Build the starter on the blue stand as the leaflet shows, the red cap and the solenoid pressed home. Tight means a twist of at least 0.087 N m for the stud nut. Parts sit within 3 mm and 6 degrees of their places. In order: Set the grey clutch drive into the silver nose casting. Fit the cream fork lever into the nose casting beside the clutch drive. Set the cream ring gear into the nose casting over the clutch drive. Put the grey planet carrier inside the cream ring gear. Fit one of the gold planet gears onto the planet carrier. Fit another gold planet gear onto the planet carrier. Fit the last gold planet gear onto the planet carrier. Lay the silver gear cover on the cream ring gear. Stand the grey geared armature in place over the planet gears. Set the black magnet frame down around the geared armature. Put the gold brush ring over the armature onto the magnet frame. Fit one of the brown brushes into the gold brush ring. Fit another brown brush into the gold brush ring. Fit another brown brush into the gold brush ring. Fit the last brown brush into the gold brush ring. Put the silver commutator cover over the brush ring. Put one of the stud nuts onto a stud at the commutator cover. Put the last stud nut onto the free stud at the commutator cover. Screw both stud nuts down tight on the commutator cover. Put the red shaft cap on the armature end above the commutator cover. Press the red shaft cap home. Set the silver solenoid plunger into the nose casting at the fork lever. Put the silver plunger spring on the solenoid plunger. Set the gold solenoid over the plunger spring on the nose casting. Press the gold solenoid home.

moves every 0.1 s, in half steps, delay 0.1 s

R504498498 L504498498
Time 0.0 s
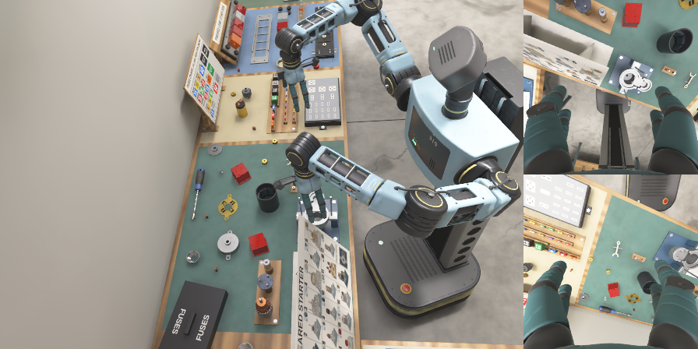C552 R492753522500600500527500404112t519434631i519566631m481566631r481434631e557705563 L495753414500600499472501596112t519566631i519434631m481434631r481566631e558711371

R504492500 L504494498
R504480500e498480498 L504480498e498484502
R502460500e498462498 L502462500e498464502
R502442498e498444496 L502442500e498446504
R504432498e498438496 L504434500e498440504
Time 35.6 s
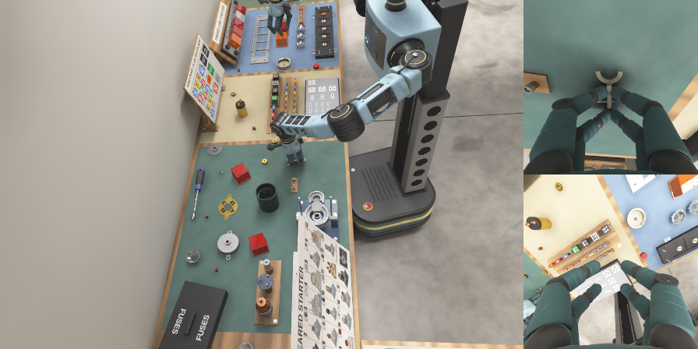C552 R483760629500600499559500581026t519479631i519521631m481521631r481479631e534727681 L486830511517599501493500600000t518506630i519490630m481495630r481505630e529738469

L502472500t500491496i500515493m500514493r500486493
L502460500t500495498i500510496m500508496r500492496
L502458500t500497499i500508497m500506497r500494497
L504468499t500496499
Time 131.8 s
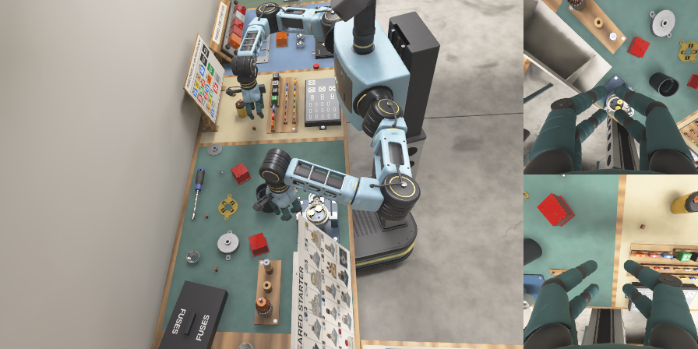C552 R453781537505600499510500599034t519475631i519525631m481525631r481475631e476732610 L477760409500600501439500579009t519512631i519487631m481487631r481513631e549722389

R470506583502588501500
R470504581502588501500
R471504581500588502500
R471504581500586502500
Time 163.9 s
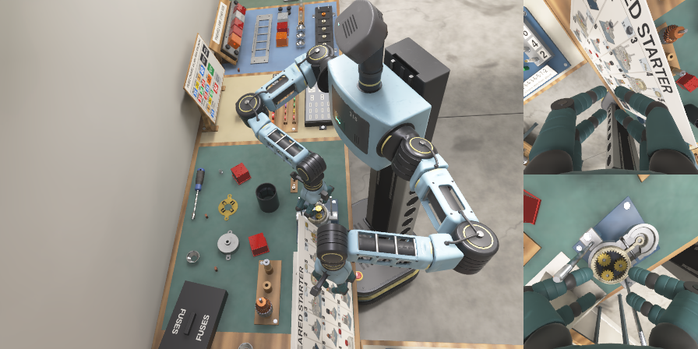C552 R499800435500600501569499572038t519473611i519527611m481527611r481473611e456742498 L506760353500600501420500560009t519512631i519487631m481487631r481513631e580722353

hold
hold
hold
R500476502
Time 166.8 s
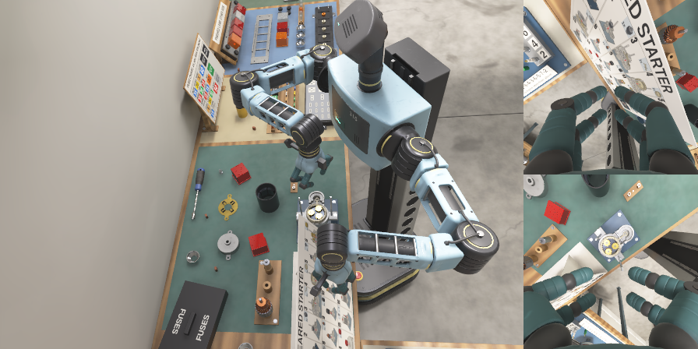C552 R499759436501600501569499572038t519473611i519527611m481527611r481473611e455717497 L506760353500600501420500560009t519512631i519487631m481487631r481513631e580721353

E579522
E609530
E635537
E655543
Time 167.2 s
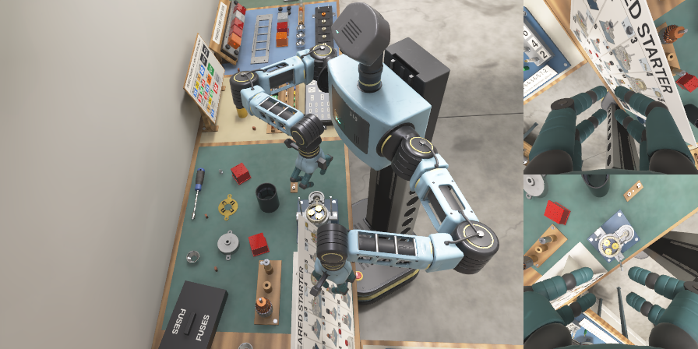C552 R499759436501600501569499572038t519473611i519527611m481527611r481473611e455717497 L506760353500600501420500560009t519512631i519487631m481487631r481513631e580721353

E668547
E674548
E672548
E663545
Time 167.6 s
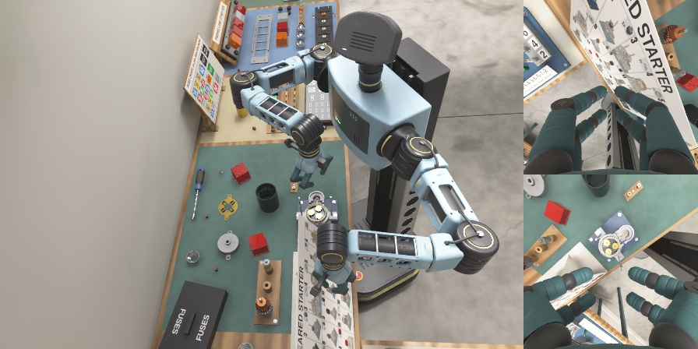C552 R499759436501600501569499572038t519473611i519527611m481527611r481473611e455717497 L506760353500600501420500560009t519512631i519487631m481487631r481513631e580721353

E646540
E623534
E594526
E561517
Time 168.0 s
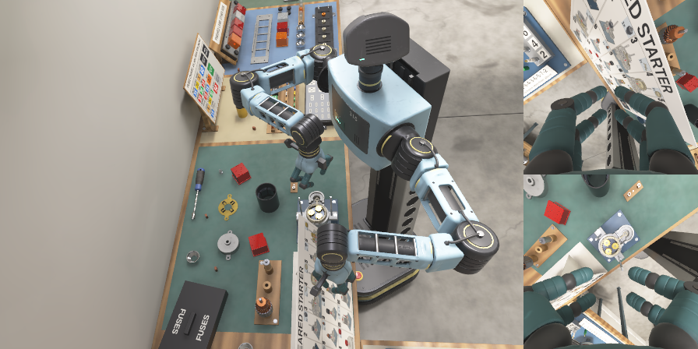C552 R499759436500600501569499572038t519473611i519527611m481527611r481473611e455717497 L506760353500600501420500560009t519512631i519487631m481487631r481513631e580721353

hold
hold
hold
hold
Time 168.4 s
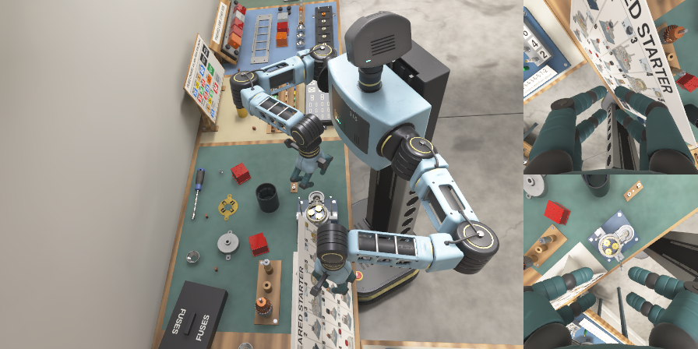C552 R499759436501600501569499572038t519473611i519527611m481527611r481473611e455717497 L506760353500600501420500560009t519512631i519487631m481487631r481513631e580721353

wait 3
B498501499
B492503496
B483506492
B474509489
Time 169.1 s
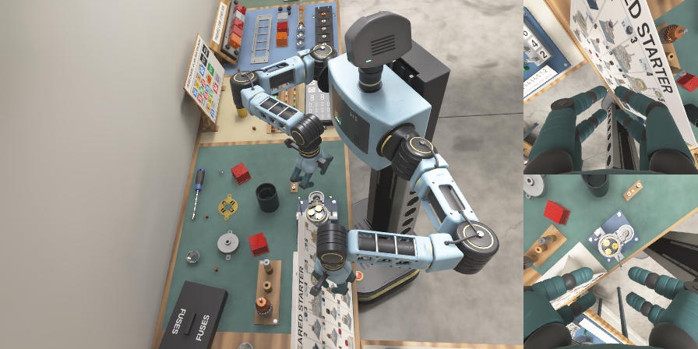C552 R499760436501600501569499572038t519473611i519527611m481527611r481473611e457717497 L506760353500600501420500560009t519512631i519487631m481487631r481513631e581721353

B466512485
B459515482
B452518478
B446520475
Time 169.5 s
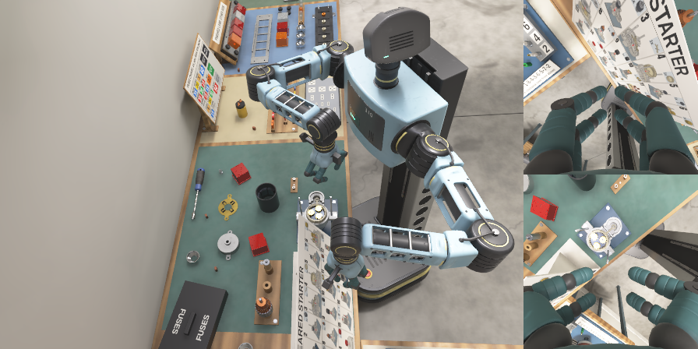C552 R512759439500600501572499569038t519473611i519527611m481527611r481473611e471717502 L515759357500600501423500563009t519512631i519487631m481487631r481513631e590722353

B441522473
B437524472
B434526470
B432527468
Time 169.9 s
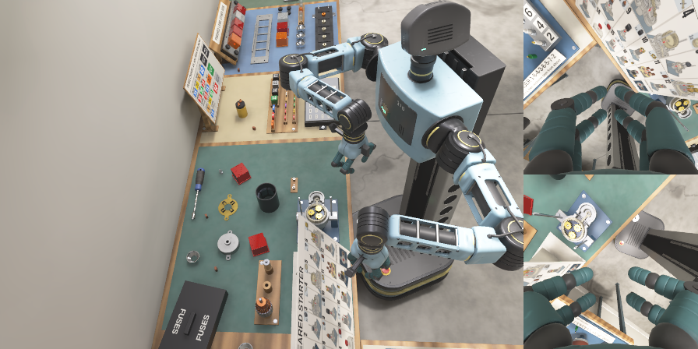C552 R534759445501600501577499564038t519473611i519527611m481527611r481473611e498717510 L531760362500600501428500569009t519512631i519487631m481487631r481513631e606721352

B431527468
B431526469
B432526469
B434525470
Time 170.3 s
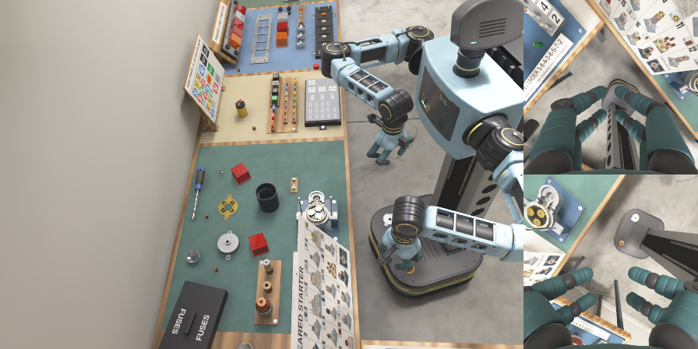C552 R561759448501600501582499557038t519473611i519527611m481527611r481473611e532717517 L551760366500600501434500575009t519512631i519487631m481487631r481513631e624721350

B438524471
B442522474
B447520476
B453517479
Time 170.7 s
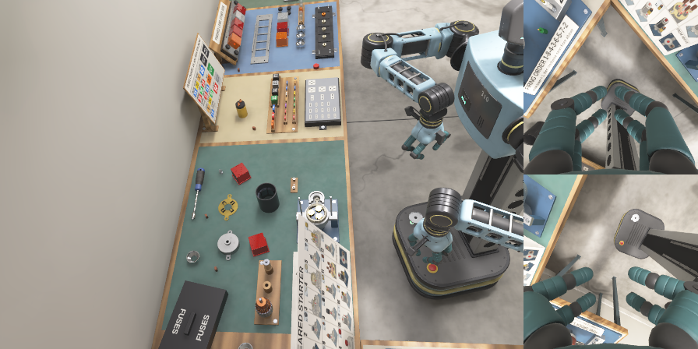C552 R587759450501600501587499549038t519473611i519527611m481527611r481473611e562717521 L569759369500600501441500580009t519512631i519487631m481487631r481513631e640721347

B461514482
B468512485
B476509489
B484506493
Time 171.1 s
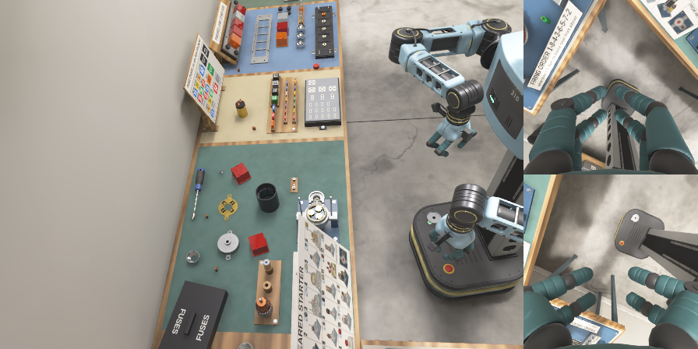C552 R603759449501600501589499545038t519473611i519527611m481527611r481473611e583717522 L581759370500600501445500584009t519512631i519487631m481487631r481513631e651721344

hold
hold
hold
hold
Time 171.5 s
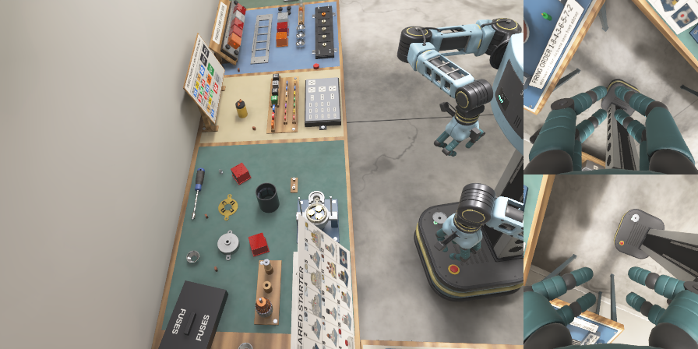C552 R607759449501600501590499544038t519473611i519527611m481527611r481473611e588717522 L584759370500600501446500584009t519512631i519487631m481487631r481513631e653721343

hold
hold
L504498502 E495499
E477497
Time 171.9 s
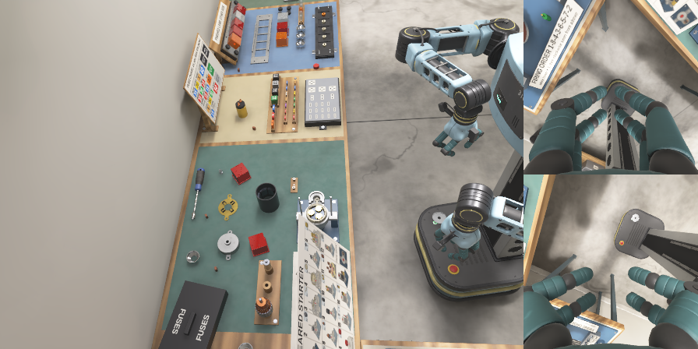C552 R607759449501600501590499544038t519473611i519527611m481527611r481473611e587717522 L584760370500600501446500584009t519512631i519487631m481487631r481513631e654721343

E448494
E415491
E384488
E359485
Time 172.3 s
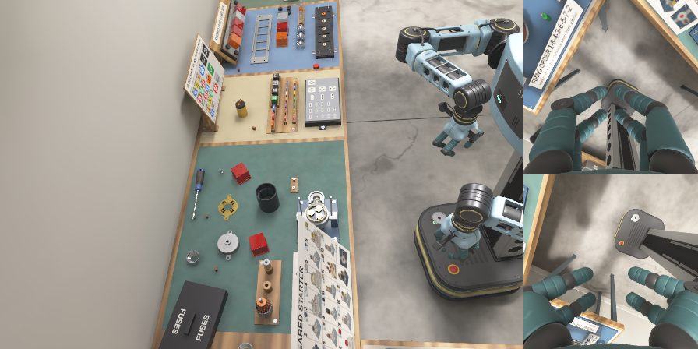C552 R606759449501600501590499544038t519473611i519527611m481527611r481473611e587717522 L584760370500600501446500584009t519512631i519487631m481487631r481513631e654721343

E344483
E338482
E343483
E358484
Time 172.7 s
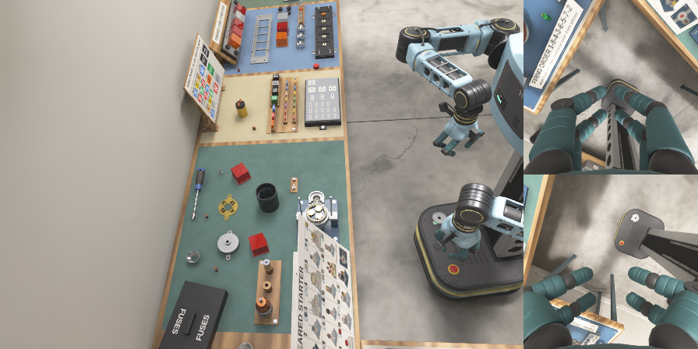C552 R607759449501600501590499544038t519473611i519527611m481527611r481473611e587717522 L584760370500600501446500584009t519512631i519487631m481487631r481513631e654721343

E382487
E414490
E449495
hold
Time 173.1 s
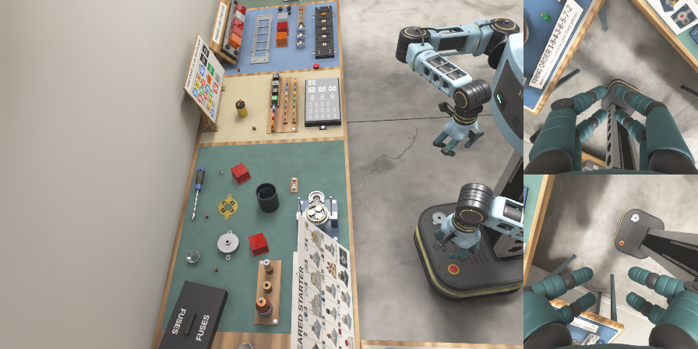C552 R607759449501600501590499544038t519473611i519527611m481527611r481473611e587717522 L584760370500600501446500584009t519512631i519487631m481487631r481513631e654721343

hold
hold
hold
hold
hold
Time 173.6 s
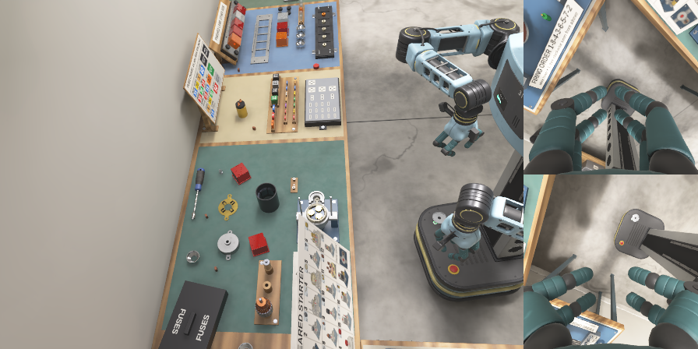C552 R607759449501600501590499544038t519473611i519527611m481527611r481473611e587717522 L584760370500600501446500584009t519512631i519487631m481487631r481513631e654721343

Rt500499501m500501501r500499501
Rt500494507i500506507m500506507r500494507
Rt500482516i500519516m500519516r500481516
Rt500470518i500531518m500531518r500469518
Rt500471512i500532513m500532513r500468513
Rt500481505i500523506m500523506r500476506
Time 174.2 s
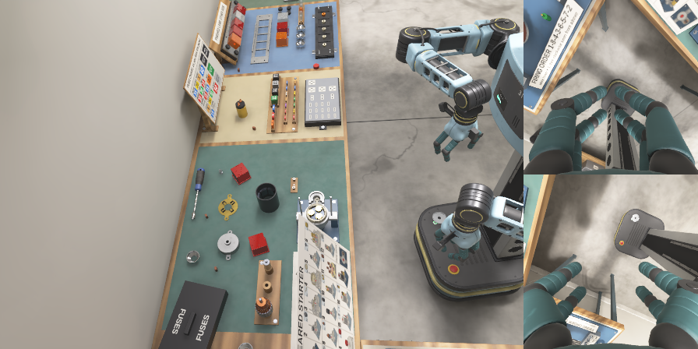C552 R607759449501600501590499544083t519450629i519548628m481549628r481452628e587717522 L584760370500600501446500584009t519512631i519487631m481487631r481513631e654721343

Rt500489500m500512501
Rt500495500
Rr500499500
R502500502
R502506502e500508500 L502504502e498506500
R502516502e500518500 L502514502e498516500
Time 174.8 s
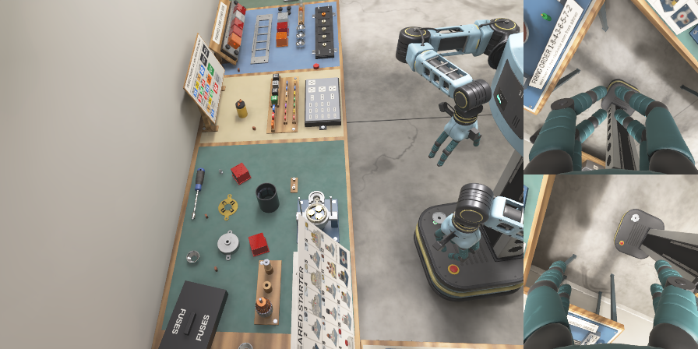C552 R607759449501600501590499544112t519434631i519566631m481566631r481434631e587717522 L584760370500600501446500584009t519512631i519487631m481487631r481513631e654721343

R502530502e500530500 L502528502e498530500
R502542502e500544500 L502542502e498542500
R502554502e500554500 L502556502e500552500
R502566502e500562500 L502566502e500560500
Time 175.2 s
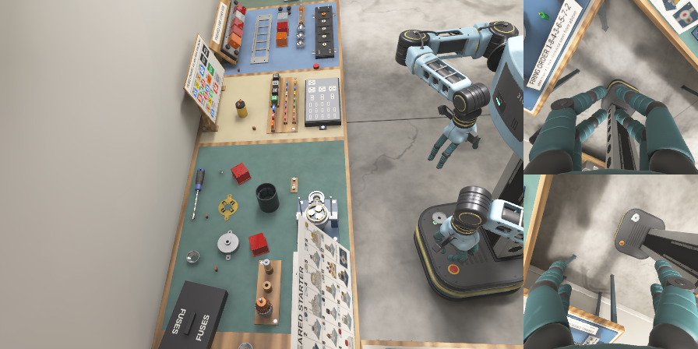C552 R607763449501600500590499544112t519434631i519566631m481566631r481434631e587720522 L584763370500600501446500584009t519512631i519487631m481487631r481513631e654725343

R502570502e500566500 L502570502e500564500
R502568502e500566500 L502566502e500564500
R502564502e500566500 L502564502e500564500
R502562502e500564500 L504560502e498562500
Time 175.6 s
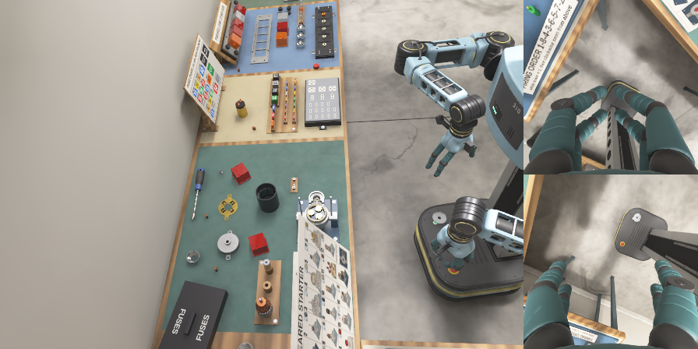C552 R606774449501600501590499544112t519434631i519566631m481566631r481434631e587730522 L584774370500600501446500584009t519512631i519487631m481487631r481513631e654735343

R502560504e500562500 L504560502e498562500
R502560502e500560500 L502558502e498560500
R502556502e500558500 L502554502e498558500
R502556502e500558498 L502554502e498556500
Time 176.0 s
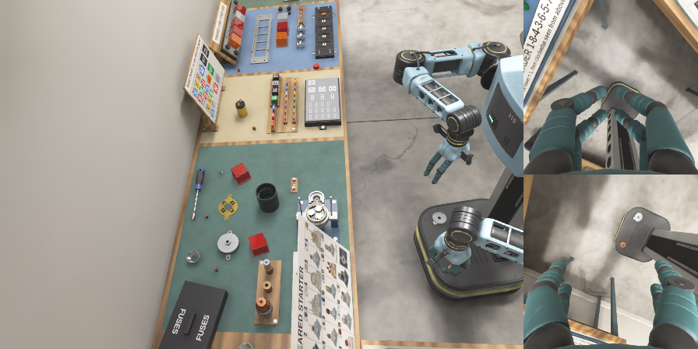C552 R606784449501600501590499544112t519434631i519566631m481566631r481434631e587740522 L584784370500600501446500584009t519512631i519487631m481487631r481513631e654745343

R502552502e500556500 L502552502e498554500
R502554502e500556500 L502554502e498554500
R502554502e500556500 L502554502e498556500
R502554502e500556500 L502554502e498556500
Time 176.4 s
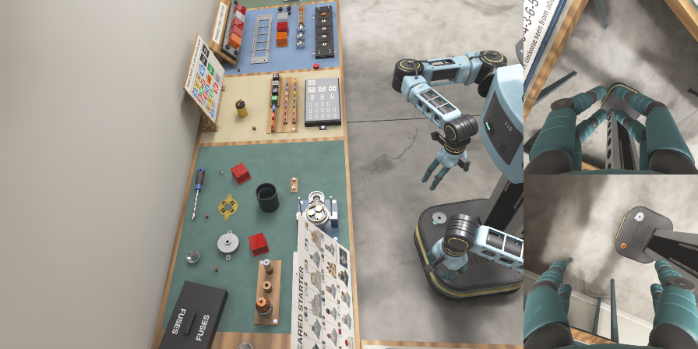C552 R606793449501600501590499544112t519434631i519566631m481566631r481434631e587749522 L584793370500600501446500584009t519512631i519487631m481487631r481513631e654753343

R502554502e500556500 L502554502e498556500
R502554502e500554500 L502552502e498554500
R502552502e500554500 L502550502e498552500
R502550502e500552500 L502548502e498552500
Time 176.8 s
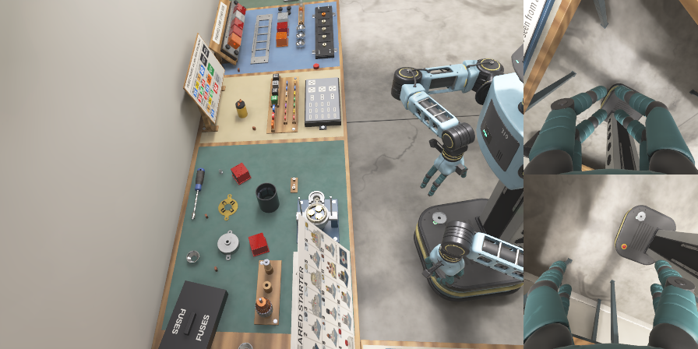C552 R606801449501600501590499544112t519434631i519566631m481566631r481434631e587758522 L584802370500600501446500584009t519512631i519487631m481487631r481513631e654762343

R502548502e500552500 L502546502e498552500
R502542502e500548498 L502542502e498552502
R502532502e500540498 L502532502e496544502
R502520502 L502520502
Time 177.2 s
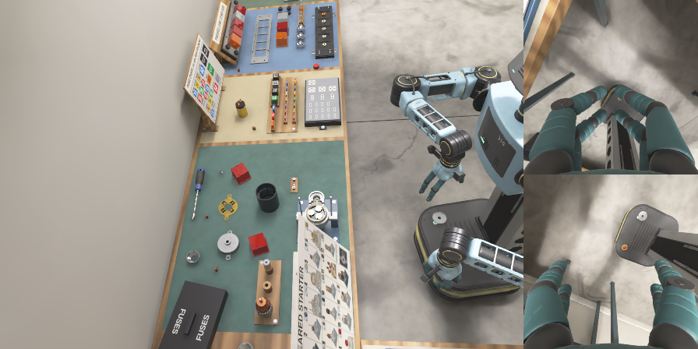C552 R606809449501600500590499544112t519434631i519566631m481566631r481434631e587766522 L584809370500600501446500584009t519512631i519487631m481487631r481513631e654770343

hold
hold
hold
L502500502
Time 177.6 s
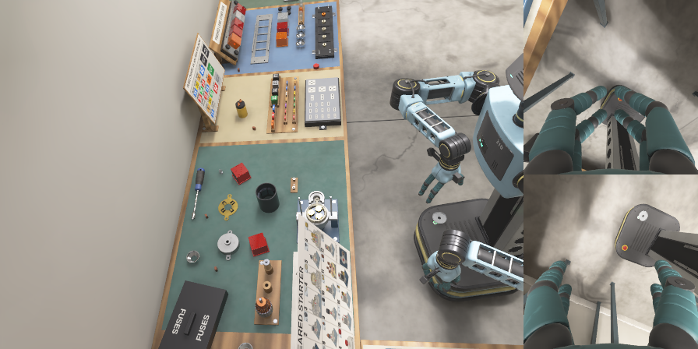C552 R606812449501600501590499544112t519434631i519566631m481566631r481434631e587769522 L584812370500600501446500584009t519512631i519487631m481487631r481513631e654774343

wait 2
R503520516500494500500t500510500i500491500m500490500r500509500 L502514520512502505500t500510500i500491500m500491500r500509500
R504542530500488500500t500512500i500488500m500488500r500512500 L505530541525506508500t500521500i500479500m500479500r500521500
R502572550500480500500t500512500i500489500m500488500r500511500 L505552565541510513500t500529500i500471500m500471500r500529500
R503592564500474500500t500511500i500490500m500489500r500510500 L507568585555514518500
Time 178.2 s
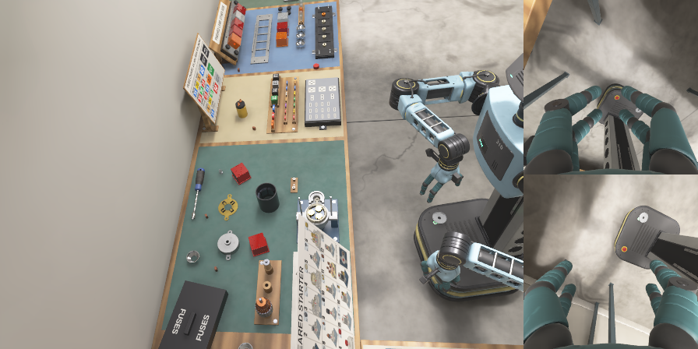C552 R607817453501600501588499548094t519445631i519556632m481555631r481444632e587772526 L584816375497599511448489585043t519531632i519471632m481471631r481529632e656775342

R502606574500470500500t500511500i500489500m500489500r500510500 L507582597562516523500
R504612581500468500500t500505500i500489500m500490500r500511500 L508588605568518525500
R504616583500466500500t500504500i500497500m500496500r500503500 L508590607572518526500
R503618585500466500500t500503500i500497500m500496500r500503500 L508592609574518526500
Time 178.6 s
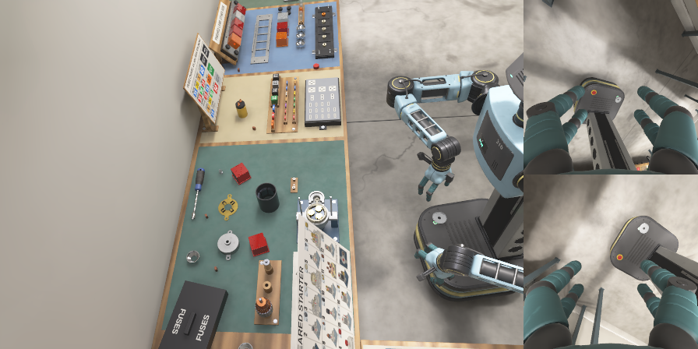C552 R607832463501600500580499560076t519454631i519546632m481546631r481454632e587778535 L584828389490591540458460581069t519543631i519458631m481458631r481542631e662778342

R503620585500466500500t500504500i500494500m500494500r500506500 L508592609574516526500
R506620583500466500500t500519498i500470496m500470496r500530496 L508594609574516526500
R508620583500466500500t500506500i500491500m500491500r500509500 L506596609572516524500
R510620581500466502500t500497500i500505500m500505500r500496500 L504598607570514524500
